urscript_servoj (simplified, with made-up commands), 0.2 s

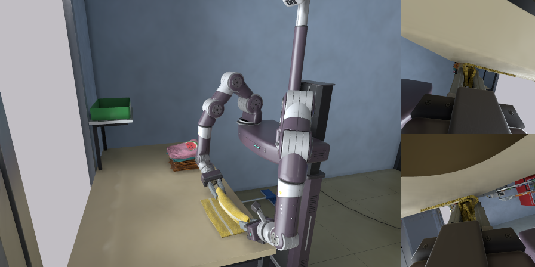R joints -5 44 85 46 -94 -64 -168, 304 37 30, -12 89 -44, -99 -7 11, 31. L joints 54 59 56 58 -139 -70 -171, 280 257 30, 10 -90 -43, 99 14 -7, 23. Torso joints 784. Base. Camera 665 966 639, -26 -92 -30, -96 28 0
right: servoj([-0.0953, 0.7677, 1.4826, 0.8039, -1.6461, -1.1231, -2.9236])
right: rq_move(170)
left: servoj([0.9365, 1.0299, 0.9729, 1.0204, -2.4297, -1.2136, -2.9763])
left: rq_move(193)
set_torso([0.784])
set_base([0.000, 0.000, 0.0000])

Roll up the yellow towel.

right: servoj([-0.0962, 0.7707, 1.4819, 0.8023, -1.6454, -1.1221, -2.9234])
right: rq_move(178)
left: rq_move(198)
set_base([0.000, 0.000, 0.0002])
